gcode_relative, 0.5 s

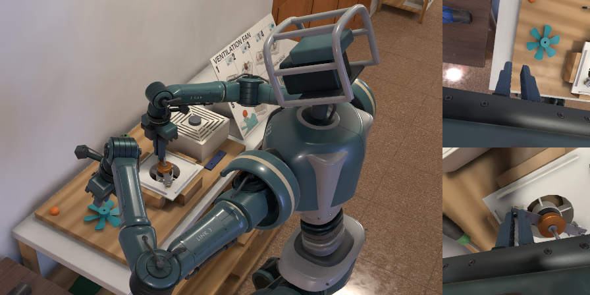R 488 38 98, 0 -1 -100, -99 14 0, 8. L 390 372 216, 37 1 -93, 5 -100 1, 16. Base. Camera -382 1054 1220, 42 -65 -63, -81 -58 6

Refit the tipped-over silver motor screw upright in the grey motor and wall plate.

T1 G91 G1 X0.1 Y-0.1 Z0.0 A0.0 B0.0 C-0.2 S19.7
